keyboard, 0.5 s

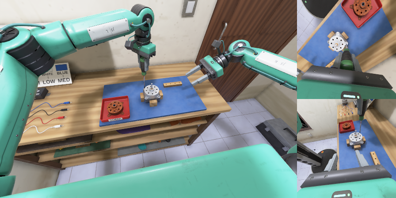R 210 348 420, -80 58 -15, -18 0 98, 58. L -24 324 484, 0 100 0, -74 0 67, 29. Base. Head -10 50. Camera 549, 0 77 64, 100 0 0

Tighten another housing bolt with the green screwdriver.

L> a1 r3 q61 x29
